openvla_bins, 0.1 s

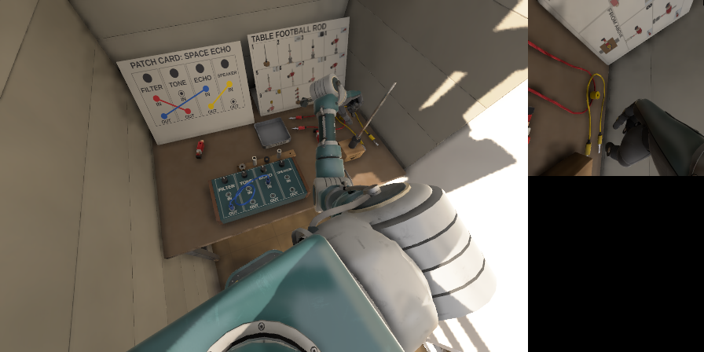R 338 -225 741, 59 62 52, 45 -79 42, 14, tips 15 26 124, 15 68 125, 7 44 74, -10 41 66, -21 39 59. Head -30 63. Camera 1398, 0 -45 -89

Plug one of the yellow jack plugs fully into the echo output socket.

132 129 128 129 133 140 38 128 128 128 128 128 128 128 128 128 128 128 128 128 128 128 128 128
